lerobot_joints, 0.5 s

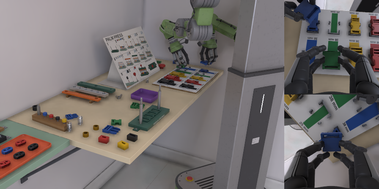R joints -13 -41 85 59 45 -131 57, 413 -138 77, 0 -5 -100, 100 5 -1, 28, tips 18 -22 147, 18 22 146, -18 12 144, -18 -13 144. L joints -13 9 64 15 74 -134 12, 467 9 59, -41 -30 -86, -60 80 0, 28, tips 18 22 147, 18 -22 147, -18 -22 146, -18 21 146. Torso joints 730. Base. Camera -1206 1205 657, 82 -44 -37, -46 -88 4
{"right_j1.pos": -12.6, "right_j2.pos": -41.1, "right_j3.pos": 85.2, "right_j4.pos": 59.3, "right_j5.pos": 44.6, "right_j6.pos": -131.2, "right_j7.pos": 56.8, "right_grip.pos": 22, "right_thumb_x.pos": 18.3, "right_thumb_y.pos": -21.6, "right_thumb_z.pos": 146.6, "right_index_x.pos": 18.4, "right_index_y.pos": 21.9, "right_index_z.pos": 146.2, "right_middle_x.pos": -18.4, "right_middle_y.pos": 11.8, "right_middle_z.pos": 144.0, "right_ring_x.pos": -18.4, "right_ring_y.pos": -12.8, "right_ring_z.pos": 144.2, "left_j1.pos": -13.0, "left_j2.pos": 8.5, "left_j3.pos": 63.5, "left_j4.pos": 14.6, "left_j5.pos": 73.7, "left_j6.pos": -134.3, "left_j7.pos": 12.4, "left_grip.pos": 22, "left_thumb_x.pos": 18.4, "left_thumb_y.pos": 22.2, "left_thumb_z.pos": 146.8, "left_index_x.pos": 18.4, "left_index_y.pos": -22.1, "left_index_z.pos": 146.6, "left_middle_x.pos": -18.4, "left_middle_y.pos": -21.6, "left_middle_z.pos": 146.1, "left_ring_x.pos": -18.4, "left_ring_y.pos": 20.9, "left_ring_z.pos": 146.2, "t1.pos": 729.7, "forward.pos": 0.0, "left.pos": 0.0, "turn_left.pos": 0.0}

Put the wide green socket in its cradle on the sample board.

{"right_j1.pos": -12.9, "right_j2.pos": -40.1, "right_j3.pos": 85.1, "right_j4.pos": 58.1, "right_j5.pos": 44.2, "right_j6.pos": -130.4, "right_j7.pos": 58.9, "right_grip.pos": 10, "right_thumb_x.pos": 18.3, "right_thumb_y.pos": -16.7, "right_thumb_z.pos": 145.6, "right_index_x.pos": 18.4, "right_index_y.pos": 14.3, "right_index_z.pos": 144.2, "right_middle_x.pos": -18.4, "right_middle_y.pos": 13.7, "right_middle_z.pos": 144.8, "right_ring_x.pos": -18.4, "right_ring_y.pos": -14.6, "right_ring_z.pos": 145.1, "left_j1.pos": -12.7, "left_j2.pos": 10.1, "left_j3.pos": 61.0, "left_j4.pos": 14.8, "left_j5.pos": 72.8, "left_j6.pos": -134.5, "left_j7.pos": 9.7, "left_grip.pos": 22, "left_thumb_x.pos": 18.4, "left_thumb_y.pos": 22.3, "left_thumb_z.pos": 146.7, "left_index_x.pos": 18.4, "left_index_y.pos": -21.4, "left_index_z.pos": 146.6, "left_middle_x.pos": -18.4, "left_middle_y.pos": -7.6, "left_middle_z.pos": 142.1, "left_ring_x.pos": -18.4, "left_ring_y.pos": 8.4, "left_ring_z.pos": 142.1, "t1.pos": 729.8, "forward.pos": 0.0, "left.pos": 0.0, "turn_left.pos": 0.0}
